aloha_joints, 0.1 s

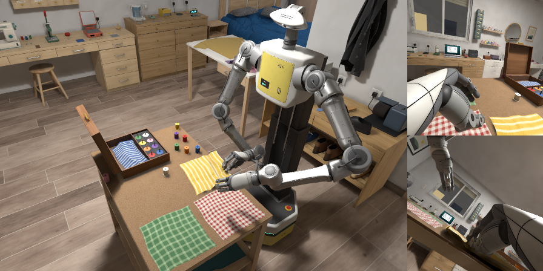R joints 34 5 -115 72 -49 -111 126, 441 64 25, 85 -5 -53, 53 -3 85, 0, tips 18 48 133, 27 55 136, 3 49 134, -12 51 131. L joints 20 63 -55 101 -19 -3 127, 595 223 151, 14 -71 -69, -98 0 -20, 36, tips 14 -25 134, 25 -77 135, 7 -77 135, -12 -77 131. Torso joints 821. Base. Camera 1170 888 1054, -46 -66 -59, -83 55 2
[0.353, 1.092, -0.961, 1.767, -0.339, -0.049, 2.215, 0.34, 0.014, -0.025, 0.134, 0.025, -0.077, 0.135, 0.007, -0.077, 0.135, -0.012, -0.077, 0.131, 0.592, 0.084, -2.004, 1.251, -0.859, -1.934, 2.197, 0.00, 0.018, 0.048, 0.133, 0.027, 0.055, 0.136, 0.003, 0.049, 0.134, -0.012, 0.051, 0.131, 0.821, 0.000, 0.000, 0.000]

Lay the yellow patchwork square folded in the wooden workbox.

[0.353, 1.092, -0.961, 1.768, -0.339, -0.049, 2.215, 0.51, 0.013, -0.015, 0.134, 0.025, -0.086, 0.135, 0.007, -0.086, 0.135, -0.012, -0.087, 0.131, 0.578, 0.091, -1.980, 1.256, -0.889, -1.921, 2.179, 0.50, 0.011, 0.006, 0.136, 0.027, 0.096, 0.138, 0.006, 0.095, 0.138, -0.013, 0.100, 0.134, 0.821, 0.000, 0.000, 0.000]
